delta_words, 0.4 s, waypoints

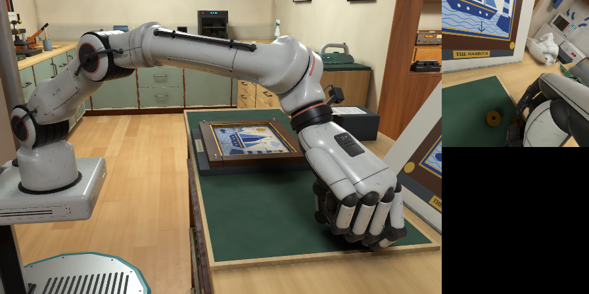R 209 341 477, 1 100 0, 61 -1 -79, 9, tips 24 43 154, 25 85 155, 9 62 93, -14 58 83, -30 58 75. Base. Camera 346, 0 36 93, 100 -1 0

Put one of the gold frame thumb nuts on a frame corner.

R left 1 up 30 tipaway 0 close 9t501509498i502492497m500502496r499503496l500501497 B500500500
